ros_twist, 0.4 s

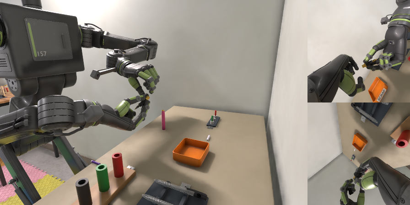R 521 -30 955, 18 91 36, 28 30 -91, 3, tips 15 38 124, 24 55 125, 7 58 126, -10 41 58, -22 42 52. L 521 21 958, 59 -1 -81, -72 45 -53, 12, tips 18 -28 107, 18 -66 108, 6 -43 74, -10 -41 65, -22 -39 59. Base. Camera 786 -435 1087, -47 84 -27, 88 48 -4

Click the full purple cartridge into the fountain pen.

right_twist: {linear: {x: 0.001, y: 0.000, z: 0.005}, angular: {x: 0.03, y: -0.01, z: 0.00}}
right_gripper: {position: 0.000}
right_thumb: {thumb_x: 0.000, thumb_y: 0.000, thumb_z: 0.000}
right_index: {index_x: 0.000, index_y: 0.000, index_z: 0.000}
right_middle: {middle_x: 0.000, middle_y: 0.000, middle_z: 0.000}
right_ring: {ring_x: 0.000, ring_y: 0.000, ring_z: 0.000}
right_little: {little_x: 0.000, little_y: 0.000, little_z: 0.000}
left_twist: {linear: {x: -0.141, y: -0.027, z: -0.078}, angular: {x: 0.36, y: 0.51, z: -0.67}}
left_gripper: {position: 0.012}
left_thumb: {thumb_x: 0.000, thumb_y: 0.000, thumb_z: 0.000}
left_index: {index_x: 0.000, index_y: 0.000, index_z: 0.000}
left_middle: {middle_x: 0.000, middle_y: 0.000, middle_z: 0.000}
left_ring: {ring_x: 0.000, ring_y: 0.000, ring_z: 0.000}
left_little: {little_x: 0.000, little_y: 0.000, little_z: 0.000}
cmd_vel: {linear: {x: 0.000, y: 0.000}, angular: {z: 0.000}}
